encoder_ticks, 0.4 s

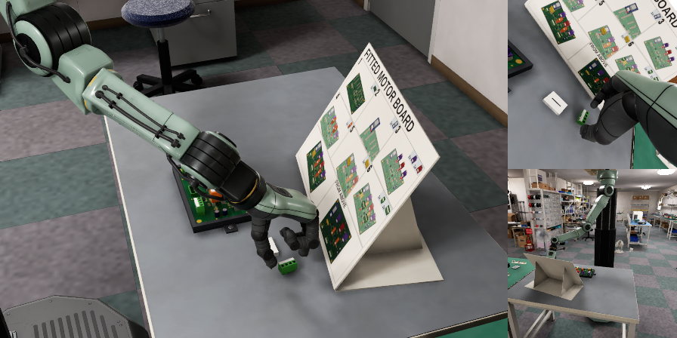R joints 57 28 48 35 -57 -78, 497 -458 47, 0 -12 -99, 100 7 0, 25, tips 20 26 148, 20 88 150, 8 52 89, -13 49 80. Torso joints 822. Base. Camera 160 -1238 819, 28 77 -57, 93 -36 -4
2700,2365,2598,2447,1403,1159,25,20,26,148,20,88,150,8,52,89,-13,49,80,822,0,0,2048

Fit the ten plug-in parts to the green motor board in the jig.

2696,2382,2529,2468,1449,1124,21,20,27,148,19,87,150,8,53,89,-13,49,80,822,0,0,2048
